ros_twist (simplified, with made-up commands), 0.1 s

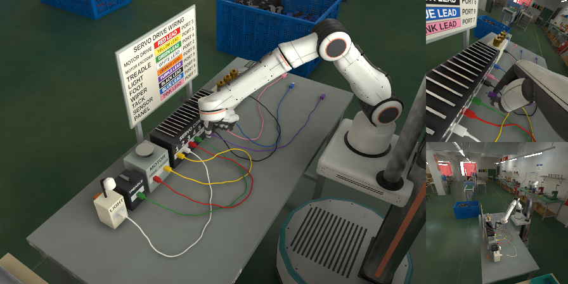R 604 253 95, 26 1 -97, 4 -100 0, 1, tips 21 51 176, 23 82 178, 10 64 89, -15 61 79, -32 60 72. Base. Camera -27 1218 1095, 40 -62 -67, -85 -53 -1

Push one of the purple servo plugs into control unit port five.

twist: {linear: {x: 0.068, y: -0.014, z: -0.076}, angular: {x: 0.00, y: -0.05, z: -0.13}}
gripper: {position: 0.000}
thumb: {thumb_x: 0.000, thumb_y: 0.000, thumb_z: 0.000}
index: {index_x: 0.000, index_y: 0.000, index_z: 0.000}
middle: {middle_x: 0.000, middle_y: 0.000, middle_z: 0.000}
ring: {ring_x: 0.000, ring_y: 0.000, ring_z: 0.000}
little: {little_x: 0.000, little_y: 0.000, little_z: 0.000}
cmd_vel: {linear: {x: 0.000, y: 0.000}, angular: {z: 0.00}}
